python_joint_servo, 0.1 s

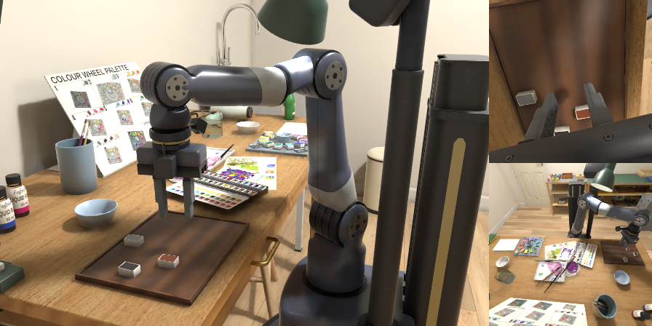R joints -56 20 64 0 97 136, 303 354 79, 0 -2 -100, -99 -16 1, 37. Torso joints 128. Base. Camera -57 970 402, 33 -89 -32, -94 -35 -1
arm.servo_j([-0.972, 0.344, 1.118, -0.006, 1.693, 2.379])
arm.gripper.move(0.037)
torso.move(0.128)
base.move(0.000, 0.000, 0.000)

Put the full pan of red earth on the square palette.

arm.servo_j([-1.042, 0.433, 1.034, 0.002, 1.682, 2.489])
